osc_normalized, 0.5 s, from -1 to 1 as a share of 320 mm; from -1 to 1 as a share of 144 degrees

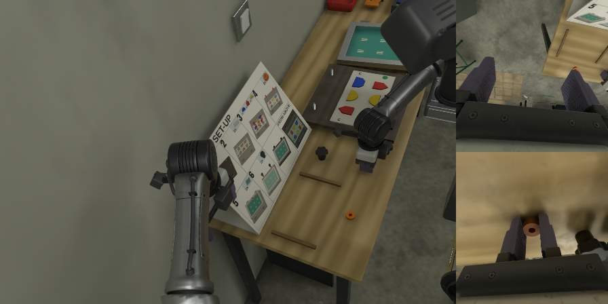R 324 -301 15, 0 0 -100, 0 -100 0, 22. L 521 160 341, 0 0 -100, 0 -100 0, 94. Base. Camera 169 467 1041, 43 -49 -75, -87 -46 -20

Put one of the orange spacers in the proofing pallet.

[0.002, -0.001, 0.089, 0.000, 0.000, 0.000, 0.75, 0.000, 0.000, 0.000, 0.000, 0.000, 0.000, -1.00, 0.000, 0.000, 0.000]
